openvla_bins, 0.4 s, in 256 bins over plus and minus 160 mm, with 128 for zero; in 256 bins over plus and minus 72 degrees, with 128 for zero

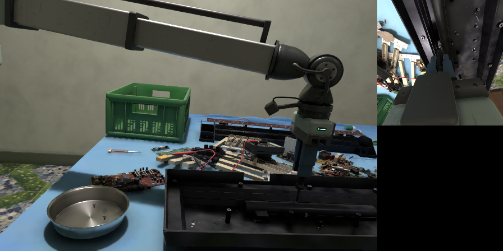R 257 98 622, -7 96 27, 0 27 -96, 18. Camera 342, 8 -96 -26

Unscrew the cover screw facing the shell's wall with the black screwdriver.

129 128 126 134 49 107 26
